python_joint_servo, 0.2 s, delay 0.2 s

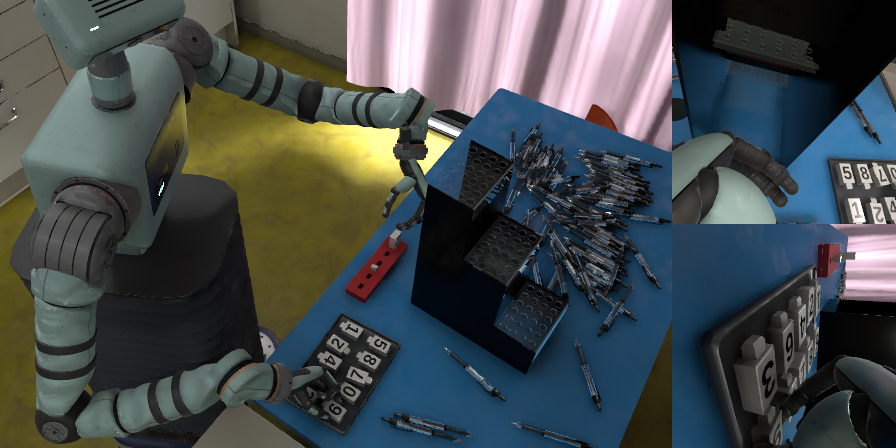R joints -7 31 -2 125 48 -60 -43, 428 -291 18, 61 -33 -72, 48 88 0, 10, tips 13 24 104, 13 56 105, 5 36 61. L joints 53 27 -22 89 107 -104 93, 507 29 169, -53 -67 -51, -81 22 55, 25, tips 13 -21 105, 18 -58 105, 4 -58 105. Torso joints 243. Base. Camera 506 -769 1081, -9 64 -76, 99 13 -1
right.servo_j([-0.117, 0.533, -0.035, 2.190, 0.836, -1.042, -0.757])
right.gripper.move(0.010)
right.move_thumb(0.013, 0.024, 0.104)
right.move_index(0.013, 0.056, 0.105)
right.move_middle(0.005, 0.036, 0.061)
left.servo_j([0.919, 0.476, -0.384, 1.549, 1.872, -1.814, 1.625])
left.gripper.move(0.025)
left.move_thumb(0.013, -0.021, 0.105)
left.move_index(0.018, -0.058, 0.105)
left.move_middle(0.004, -0.058, 0.105)
torso.move(0.243)
base.move(0.000, 0.000, 0.000)

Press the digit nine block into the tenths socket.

right.servo_j([-0.088, 0.492, -0.068, 2.288, 0.762, -1.115, -0.713])
right.gripper.move(0.000)
right.move_thumb(0.013, 0.031, 0.102)
right.move_index(0.014, 0.048, 0.103)
right.move_middle(0.005, 0.036, 0.057)
left.servo_j([0.919, 0.477, -0.384, 1.551, 1.874, -1.814, 1.627])
left.move_thumb(0.012, -0.020, 0.105)
